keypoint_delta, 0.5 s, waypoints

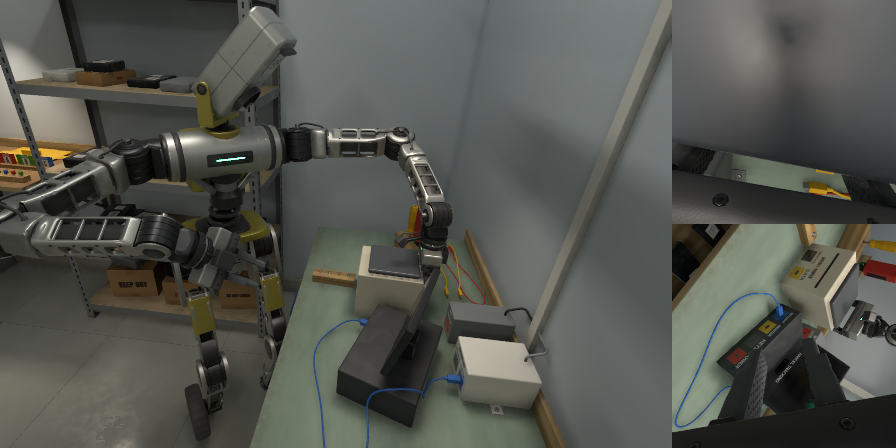R -146 459 624, 68 61 39, 25 -71 66, 33. L 276 605 814, 0 100 -1, 15 1 99, 89. Base. Camera 697, 3 47 88, 100 -5 0

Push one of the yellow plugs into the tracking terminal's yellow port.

R499500500500500500500500500 L546496510468499455535500549 B500500500
